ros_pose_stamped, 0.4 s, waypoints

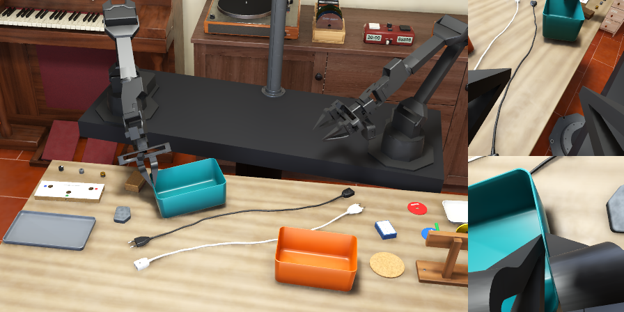R 482 -215 76, 41 38 -83, 53 -84 -13, 2. L 258 226 184, 48 -69 -53, -86 -49 -13, 66. Camera 1724 316 1137, -79 -19 -58, -25 97 2
right_pose: {position: {x: 0.4818, y: -0.2148, z: 0.0759}, orientation: {x: -0.924, y: -0.246, z: -0.257, w: 0.139}}
right_gripper: {position: 0.0024}
left_pose: {position: {x: 0.2584, y: 0.2263, z: 0.1837}, orientation: {x: 0.741, y: -0.466, z: 0.444, w: 0.189}}
left_gripper: {position: 0.0660}

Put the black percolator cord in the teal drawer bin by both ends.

right_pose: {position: {x: 0.4754, y: -0.2190, z: 0.0647}, orientation: {x: -0.929, y: -0.244, z: -0.245, w: 0.131}}
right_gripper: {position: 0.0243}
left_pose: {position: {x: 0.2584, y: 0.2262, z: 0.1838}, orientation: {x: 0.741, y: -0.467, z: 0.444, w: 0.189}}
